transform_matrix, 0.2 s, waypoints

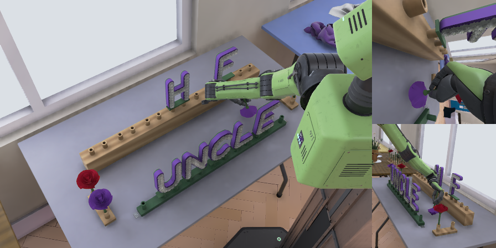R 139 -584 848, -68 17 -72, -28 -96 4, 1, tips 15 40 124, 21 55 125, 4 57 125, -13 52 122. Base. Camera 414 485 2055, -1 -62 -79, -100 1 1
matrix: 0.679 -0.284 -0.677 0.139 -0.229 -0.958 0.173 -0.584 -0.698 0.038 -0.715 0.848; gripper: 0.001; thumb: 0.015 0.040 0.124; index: 0.021 0.055 0.125; middle: 0.004 0.057 0.125; ring: -0.013 0.052 0.122
base: 0.000 0.000 0.000

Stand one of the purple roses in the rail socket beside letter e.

matrix: 0.748 -0.214 -0.628 0.145 -0.225 -0.972 0.063 -0.579 -0.624 0.094 -0.776 0.856; gripper: 0.000; thumb: 0.015 0.046 0.122; index: 0.021 0.052 0.123; middle: 0.004 0.054 0.124
